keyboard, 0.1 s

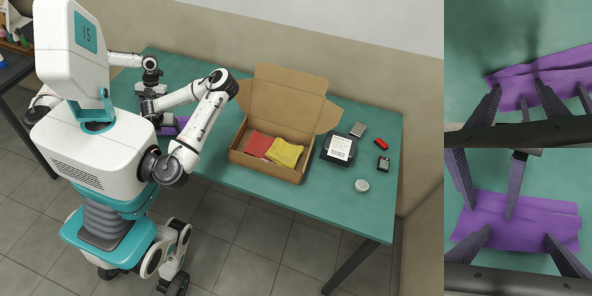R -247 1000 922, 2 89 46, 100 0 -5, 111. L -307 999 975, -7 93 -37, 99 0 -17, 67. Base. Camera 1018, 0 77 63, 100 -1 0

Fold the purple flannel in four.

L> d1 w2
